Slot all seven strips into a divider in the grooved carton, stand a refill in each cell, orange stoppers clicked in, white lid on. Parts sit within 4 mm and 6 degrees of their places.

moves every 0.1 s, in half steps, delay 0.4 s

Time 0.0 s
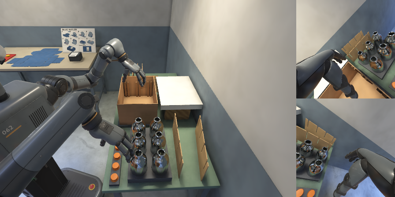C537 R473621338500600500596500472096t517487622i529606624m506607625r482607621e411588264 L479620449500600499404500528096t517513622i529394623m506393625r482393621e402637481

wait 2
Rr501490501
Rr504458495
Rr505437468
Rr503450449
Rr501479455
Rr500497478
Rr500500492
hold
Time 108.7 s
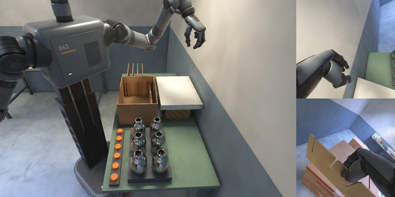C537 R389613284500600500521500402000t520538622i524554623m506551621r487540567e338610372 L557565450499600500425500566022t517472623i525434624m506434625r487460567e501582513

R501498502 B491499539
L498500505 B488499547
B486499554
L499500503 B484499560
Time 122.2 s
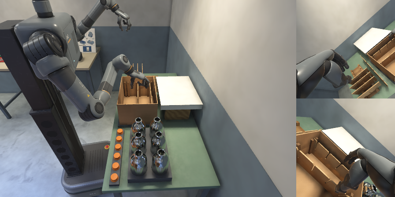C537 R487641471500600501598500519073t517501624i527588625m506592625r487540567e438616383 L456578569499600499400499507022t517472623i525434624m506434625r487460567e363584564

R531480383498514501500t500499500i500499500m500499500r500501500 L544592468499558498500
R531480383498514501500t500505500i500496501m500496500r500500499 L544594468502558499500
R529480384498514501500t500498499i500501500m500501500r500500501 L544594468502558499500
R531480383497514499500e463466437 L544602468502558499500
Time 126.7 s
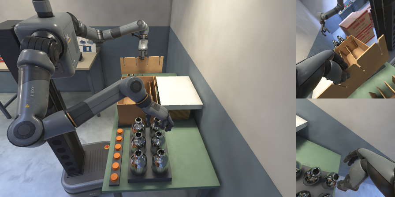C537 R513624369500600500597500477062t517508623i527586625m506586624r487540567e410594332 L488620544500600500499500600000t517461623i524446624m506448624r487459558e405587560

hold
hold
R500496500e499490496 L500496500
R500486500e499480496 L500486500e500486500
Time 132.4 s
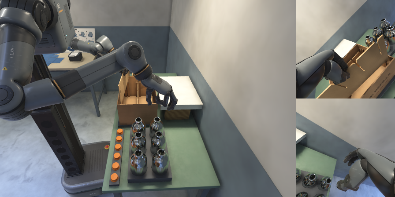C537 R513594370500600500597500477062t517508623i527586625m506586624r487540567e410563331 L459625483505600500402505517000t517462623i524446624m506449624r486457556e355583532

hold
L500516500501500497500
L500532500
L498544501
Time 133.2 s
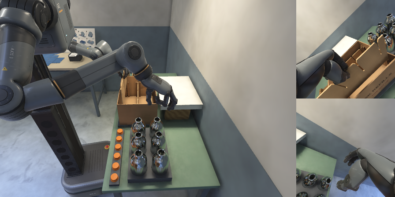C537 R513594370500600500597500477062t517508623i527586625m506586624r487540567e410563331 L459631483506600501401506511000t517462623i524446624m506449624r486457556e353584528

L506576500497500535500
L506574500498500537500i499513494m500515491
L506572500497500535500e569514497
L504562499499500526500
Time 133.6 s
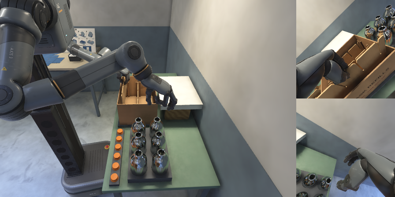C537 R513594370500600500597500477062t517508623i527586625m506586624r487540567e410563331 L459645483498600501401498510000t517462623i524446624m506449624r486457556e356586526

L500552500499500515500
L498540501
L498530501t503471487i499511495
L497518499
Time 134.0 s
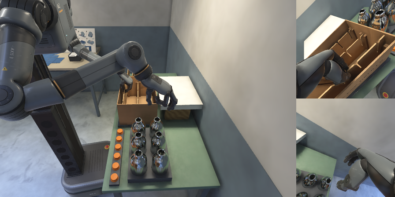C537 R513594370500600500597500477062t517508623i527586625m506586624r487540567e410563331 L459661483472596500404473511000t517463623i524447623m506449624r486457556e370590525

L498508501501500502500
hold
hold
L496502501t501484495i500505498m500507496
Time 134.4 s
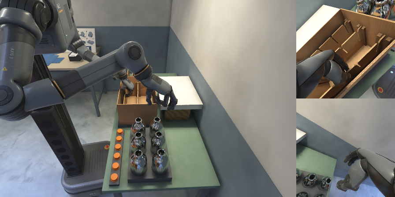C537 R513594370500600500597500477062t517508623i527586625m506586624r487540567e410563331 L460670483467594500406467511000t517464624i524448623m506450624r486457556e375591523

L496500501t500499500i500499500m500500501
Lt500501500m500499500
Lt500501500i500499500m500498500
Lt500501500i500498500m500497500
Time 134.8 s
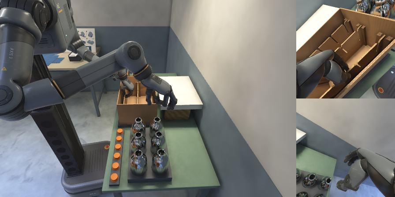C537 R513594370500600500597500477062t517508623i527586625m506586624r487540567e410563331 L460671483467594500406467511000t517465624i524448623m506450623r486457556e375591523

Lt500502499i500497500m500497500
Lt500504499i501493500m500492500r500502504
Lt500502500i501493501m500492501r500503506
Lt499500500i500496501r500502507
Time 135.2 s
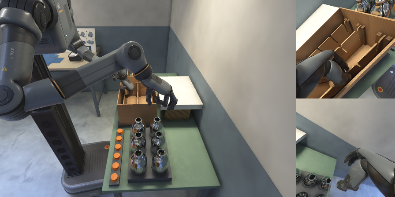C537 R513594370500600500597500477062t517508623i527586625m506586624r487540567e410563331 L459671483466594500407466511003t517467624i524446623m506448623r486457556e375591523

Lt500498500r500501506
Lr500500504
L500496500t500502500i500497500m500496500
L500482500t500504500i500495500m500495500r500500501
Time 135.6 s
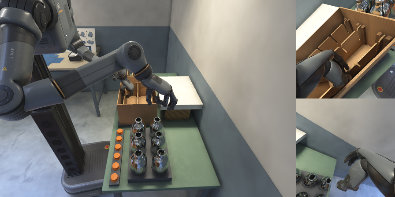C537 R513594370500600500597500477062t517508623i527586625m506586624r487540567e410563331 L459671483466594500407466511014t517470624i525439624m506440624r487459561e375591523

L502460499r500500501
L503430501
L505408507499500498500
L511416545501498485500
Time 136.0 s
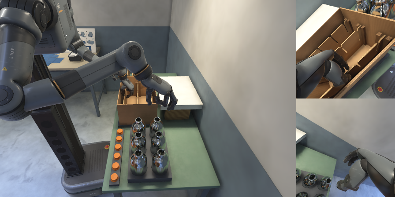C537 R513594370500600500597500477062t517508623i527586625m506586624r487540567e410563331 L459670483466594500407466511016t517469623i525437624m506437624r487460566e375591523

L522438588502496470500
L525462614502494463500
L529476624502494463500
L532486627503494471500
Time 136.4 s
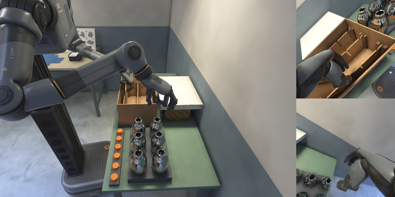C537 R513594369500600500597500477062t517508623i527586625m506586624r487540567e410563331 L460654484468595499406469511021t517472623i525434624m506434624r487460567e373590526

L534492626502494480500
L536496627500492489500e510466552
L537498625501492496500
L538500627501494497500
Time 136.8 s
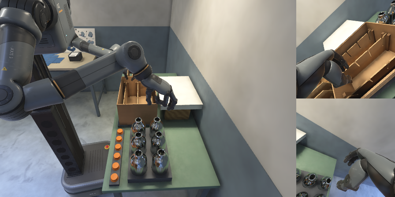C537 R513594370500600500597500477062t517508623i527586625m506586624r487540567e410563331 L467646509493600500400493506022t517472623i525434624m506434624r487460567e362584535

L536506625500494500500
L535514623500494500500
L535522619500494500500
L533530607500494500500
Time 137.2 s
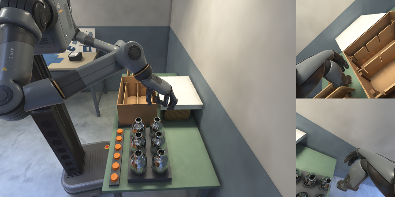C537 R513594369500600500597500477062t517508623i527586625m506586624r487540567e410563331 L475646536500600500400500501022t517472623i525434624m506434624r487460567e364577546

L528532592502494499500
L519528565502496499500
L510520541
L505510520
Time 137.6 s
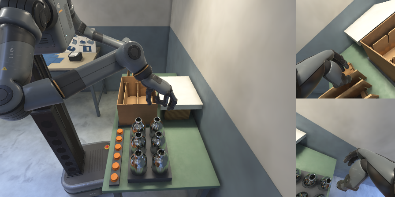C537 R513594370500600500597500477062t517508623i527586625m506586624r487540567e410563331 L483650563500600500400500496022t517472623i525434624m506434624r487460567e374571554

L499502504
hold
hold
L501518497t500497500i500502500m500503500
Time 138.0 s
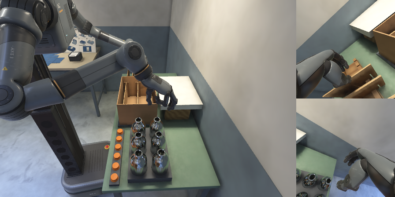C537 R513594370500600500597500477062t517508623i527586625m506586624r487540567e410563331 L487655576500600500400500494022t517472623i525434624m506434624r487460567e384569556

L501536497t500495500i500504500m500505500
L501550497498502501500m500505500
L501552497t500496500i500504500m500505500
L501546497t500496500i500504500m500505500
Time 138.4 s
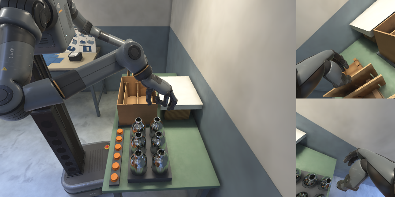C537 R513594370500600500597500477062t517508623i527586625m506586624r487540567e410563331 L487655576500600500400500494021t517472623i525434624m506434624r487460567e385569556

L502534499i500504500m500505500
L500518500t500496500i500504500m500505500
L500506500t500496500i500504500m500505500
Lt500496500i500504500m500505500
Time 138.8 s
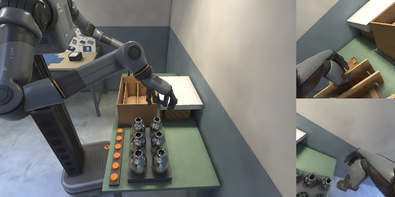C537 R513594370500600500597500477062t517508623i527586625m506586624r487540567e410563331 L487666575500600499400500495011t517467623i525439624m506440625r487460567e390572553

Lt500501500i500505500m500500499
L498498501t500499499m500502499
L498480501t501487496i500504498m500507497r500500499
L500456500t503476491i499508496m500512495r500500497
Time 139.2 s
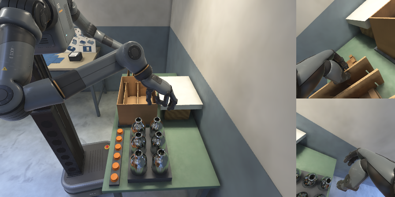C537 R513594370500600500597500477062t517508623i527586625m506586624r487540567e410563331 L488669575500600500400500495002t517463624i524444625m506445625r487460567e393573551

L500426500t504469486i499512494m500515492
L498400501r500500497
L500382500i499513494r500500497
L499374498t504472487r500500497
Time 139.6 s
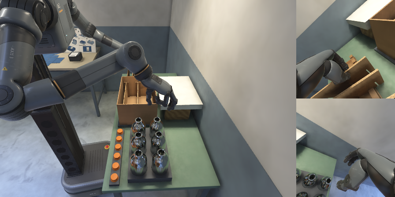C537 R513594370500600500597500477062t517508623i527586625m506586624r487540567e410563331 L488667575500600500400500495000t517463623i524446624m506447625r487460566e392573552

L499370492500502500500r500500497
L499374479500506500500
L496394446498516501500m500515491r500499497
L490420412498528501500
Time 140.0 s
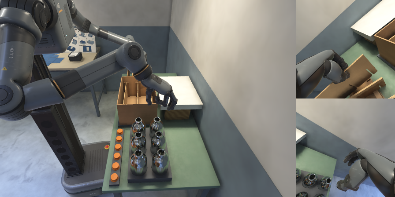C537 R513594370500600500597500477062t517508623i527586625m506586624r487540567e410563331 L487644575500600500400500495000t517461623i524446624m506447625r487460562e382566558

L488454388501536502500
L488482375499538503500r500499499
L488496371498540501500
L488500369498540501500
